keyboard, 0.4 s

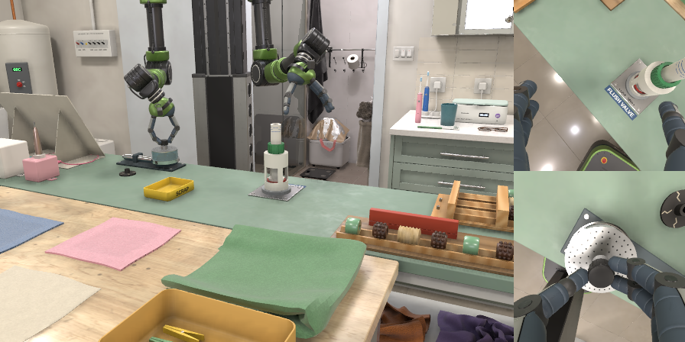R -344 360 1640, 0 100 -1, -98 0 -20, 20, tips 0 -19 144, 12 18 146, -12 19 146. L 156 226 1440, 15 87 -47, -95 0 -30, 126, tips 0 75 145, 12 -74 147, -12 -74 147. Base. Camera 465, -1 28 96, 100 2 0

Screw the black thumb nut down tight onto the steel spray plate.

R> e42 x17 thumb 0 2 0 index 0 -1 -1 middle 0 -1 -1
